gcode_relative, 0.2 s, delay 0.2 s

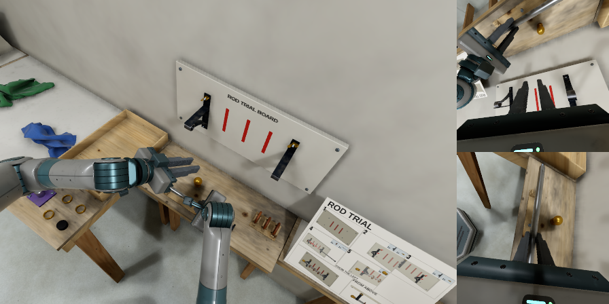R 580 109 62, 28 44 -85, 94 6 34, 18. L 586 157 286, 81 -25 -53, 30 96 0, 25. Base. Camera 231 -115 951, 56 25 -79, 56 -82 14

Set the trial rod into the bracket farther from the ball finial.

T1 G91 G1 X-14.5 Y-33.5 Z31.4 A0.0 B-0.7 C0.0 S9.1
